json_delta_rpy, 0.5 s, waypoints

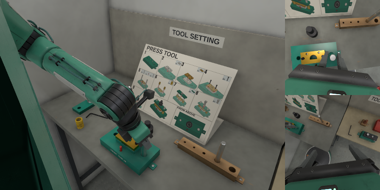R 453 -154 299, 29 31 -91, 73 -69 0, 110. L 387 240 96, 39 -1 -92, -2 -100 0, 29. Base. Camera 150 -91 555, 47 68 -56, 82 -57 0

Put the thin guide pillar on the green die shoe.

{"right": {"position": {"x": -0.5, "y": 0.3, "z": 0.6}}, "left": {"position": {"x": 16.4, "y": -14.2, "z": 67.8}, "rotation": {"roll": -0.1, "pitch": 0.0, "yaw": -1.5}}, "base": {"forward": 0.0, "left": 0.1, "turn_left": 0.0}}
